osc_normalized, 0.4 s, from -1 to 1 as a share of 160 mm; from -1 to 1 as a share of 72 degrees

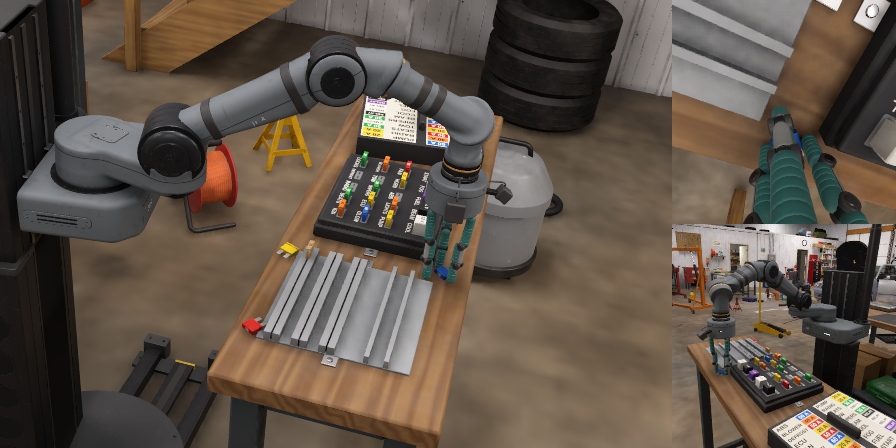R 680 5 11, 1 0 -100, -84 54 -1, 35. Base. Camera 499 -1274 927, -1 83 -55, 99 8 11

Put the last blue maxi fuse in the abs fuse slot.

[-0.006, 0.002, 0.114, -0.007, 0.002, 0.007, 0.51, 0.000, 0.000, 0.000]
